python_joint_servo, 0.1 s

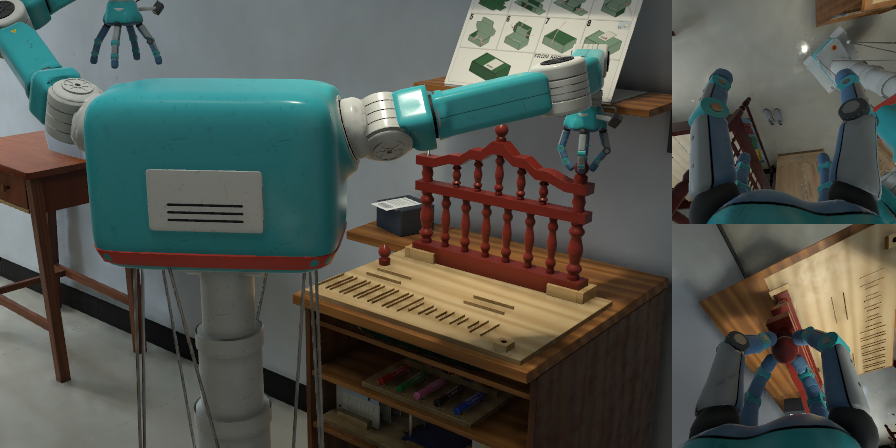R joints 44 100 -45 73 102 -92 -89, 364 -673 303, -2 0 -100, 23 97 -1, 28, tips 0 -20 123, 21 0 123, 0 22 124, -20 0 124. L joints 104 70 -65 87 -67 115 -44, 439 312 505, 0 0 -100, 0 -100 0, 126, tips 0 73 123, 73 0 123, 0 -73 123, -73 0 123. Torso joints 499. Base. Camera -1501 -368 746, 95 11 -30, 11 -99 -1
right.servo_j([0.761, 1.751, -0.778, 1.270, 1.782, -1.604, -1.560])
right.gripper.move(0.028)
right.move_thumb(0.000, -0.020, 0.123)
right.move_index(0.021, 0.000, 0.123)
right.move_middle(0.000, 0.022, 0.124)
right.move_ring(-0.020, 0.000, 0.124)
left.servo_j([1.822, 1.229, -1.132, 1.525, -1.169, 1.999, -0.760])
left.gripper.move(0.126)
left.move_thumb(0.000, 0.073, 0.123)
left.move_index(0.073, 0.000, 0.123)
left.move_middle(0.000, -0.073, 0.123)
left.move_ring(-0.073, 0.000, 0.123)
torso.move(0.499)
base.move(0.000, 0.000, 0.000)

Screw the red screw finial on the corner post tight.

right.servo_j([0.757, 1.755, -0.778, 1.274, 1.787, -1.601, -1.295])
right.gripper.move(0.010)
right.move_thumb(0.000, -0.003, 0.113)
right.move_index(-0.005, 0.000, 0.108)
right.move_middle(0.000, -0.006, 0.108)
right.move_ring(0.005, 0.000, 0.109)
